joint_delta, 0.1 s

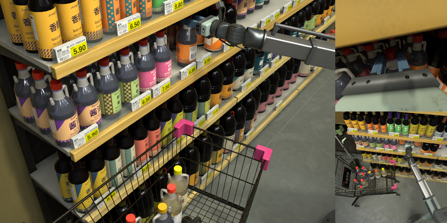R joints -77 100 152 151 106 33 71, 387 923 1133, 71 70 -1, 70 -71 0, 32. Camera -976 1123 1708, 80 -7 -60, -8 -100 0

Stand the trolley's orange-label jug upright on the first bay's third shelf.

R500499500500496499503524
